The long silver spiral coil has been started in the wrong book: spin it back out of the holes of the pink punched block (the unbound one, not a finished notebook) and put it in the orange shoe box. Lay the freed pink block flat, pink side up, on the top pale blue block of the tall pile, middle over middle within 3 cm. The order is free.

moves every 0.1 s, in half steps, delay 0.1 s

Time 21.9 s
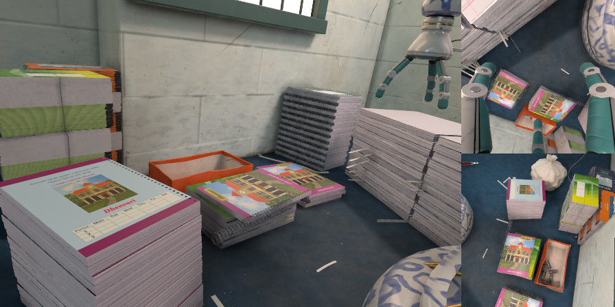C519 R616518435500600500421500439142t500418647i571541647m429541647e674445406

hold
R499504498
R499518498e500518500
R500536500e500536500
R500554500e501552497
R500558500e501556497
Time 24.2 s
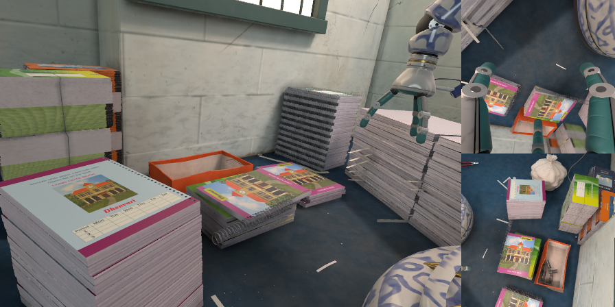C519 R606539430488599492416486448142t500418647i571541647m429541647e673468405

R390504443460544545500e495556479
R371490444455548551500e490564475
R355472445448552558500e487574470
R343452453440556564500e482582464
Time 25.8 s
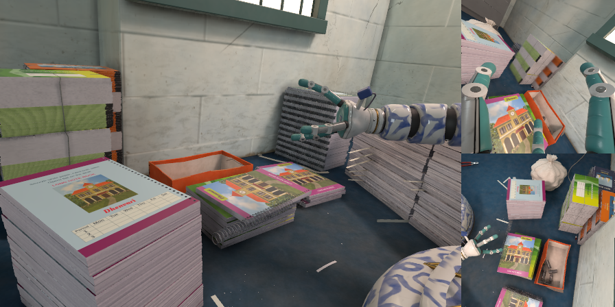C519 R546538426401504513513493599142t500418647i571541647m429541647e660517371

R541640486430544497500e498528423
R542628476439538496500e500522434
R539616473449532494500e503516444
R534594469459524494500e504510456
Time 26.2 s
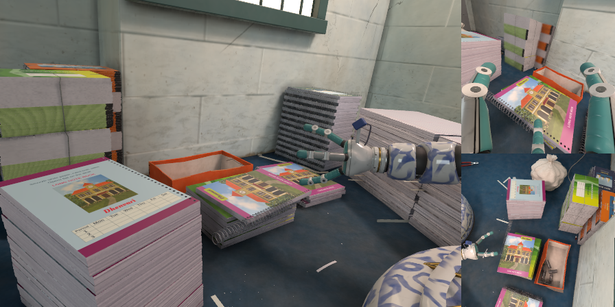C519 R552561426407514535537533587142t500418647i571541647m429541647e659523358

R526568475472516495500e503506469
R515540483483510497500e503502483
Re503500493
hold
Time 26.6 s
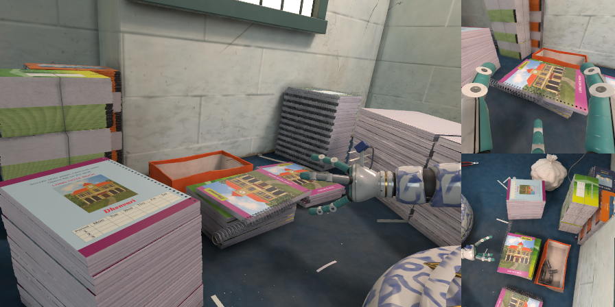C519 R558576422412523542548548573142t500418647i571541647m429541647e659525351

R500500500499500498500
hold
hold
R498510501t500502500i498499500m502499500
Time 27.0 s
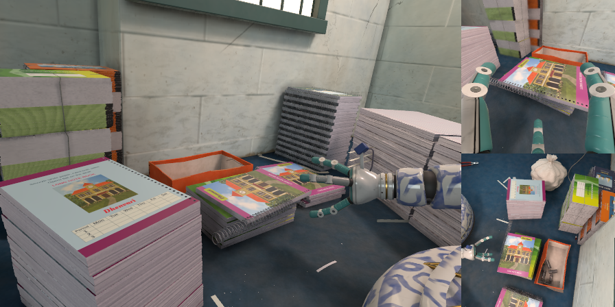C519 R558576421412524542548549573142t500418647i571541647m429541647e660525352

R497520502t500512500i490494500m510494500e481510496
R496528505t500512500i490494500m510494500e474514498
R496530505t500510500i491495500m509495500e475514503
R496532505t500507499i491495499m509495499e480514509
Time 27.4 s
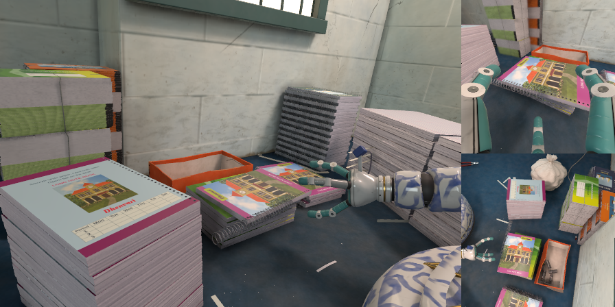C519 R557579422412524542548549573126t500429647i561535647m439535647e656527351

R495530506499498498500t500506500i491495500m509495500e480512514
R493530507t500505500i491495500m510495500e483512517
R493530507t500506500i490494500m510494500e484510519
R493530507502498499500t500507500i490494500m510494500
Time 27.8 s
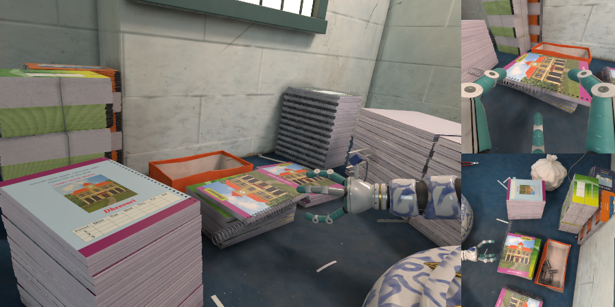C519 R557584423412524541548549573108t500436647i553530647m448530647e654528353

R492528506t500508500i490494500m510494500
R488526508t500508500i490494500m510494500
R487526509t500508500i490494500m510494500
R479520512t500508500i490494500m510494500
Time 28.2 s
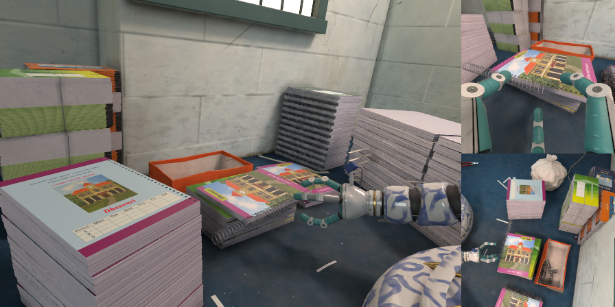C519 R555590424412524541547548574081t500446647i540523647m461523647e649531356

R475512513t500508500i495497500m505497500
R472510512499498498500t500512500i495497500m505497500e479502526
R474510511t500512500i496498500m504498500
R474510511t500508500i499499500m501499500
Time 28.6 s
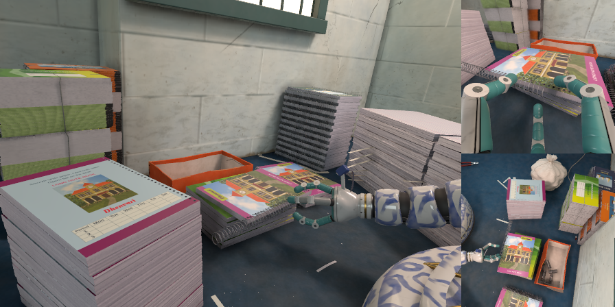C519 R551592426412523541547548574064t500455647i533519647m467519647e645531358

R475506513t500505498i490494497m510494497
R470504513t500504500i499500500m501500500
R470502513t500507499i492496498m508496498
R470502513t500502501i503502501m497502501
